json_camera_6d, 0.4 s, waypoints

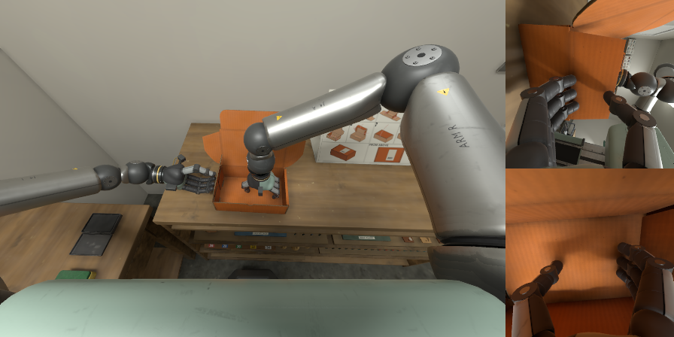R 32 85 656, 5 47 88, 100 2 -6, 84, tips 0 -52 145, 23 50 147, 0 50 147, -23 50 147. L -145 37 579, 98 10 15, 18 -60 -78, 41, tips 0 31 145, 23 -29 147, 0 -28 146, -23 -23 145. Base. Head 0 53. Camera 596, 0 -60 -80
{"right": {"position": [0.032, 0.085, 0.656], "rotation": [0.047, -0.884, 0.465, 0.998, 0.019, -0.064], "gripper": 0.084, "thumb": [0.000, -0.052, 0.145], "index": [0.023, 0.050, 0.147], "middle": [0.000, 0.050, 0.147], "ring": [-0.023, 0.050, 0.147]}, "left": {"position": [-0.145, 0.037, 0.579], "rotation": [-0.010, -0.796, 0.605, 0.183, -0.597, -0.781], "gripper": 0.041, "thumb": [0.000, 0.031, 0.145], "index": [0.023, -0.029, 0.147], "middle": [0.000, -0.028, 0.146], "ring": [-0.023, -0.023, 0.145]}, "base": [0.000, 0.000, 0.000], "head": [0.001, 0.921]}

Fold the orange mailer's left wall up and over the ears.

{"right": {"position": [0.033, 0.093, 0.666], "rotation": [0.049, -0.889, 0.455, 0.999, 0.037, -0.036], "gripper": 0.081, "thumb": [0.000, -0.049, 0.146], "index": [0.023, 0.050, 0.147], "middle": [0.000, 0.050, 0.147], "ring": [-0.023, 0.038, 0.149]}, "left": {"position": [-0.137, 0.051, 0.602], "rotation": [0.018, -0.805, 0.593, 0.445, -0.525, -0.726], "gripper": 0.042, "thumb": [0.000, 0.031, 0.145], "index": [0.023, -0.028, 0.147], "middle": [0.000, -0.029, 0.147], "ring": [-0.023, -0.031, 0.147]}, "base": [0.000, 0.000, 0.000], "head": [0.001, 0.921]}
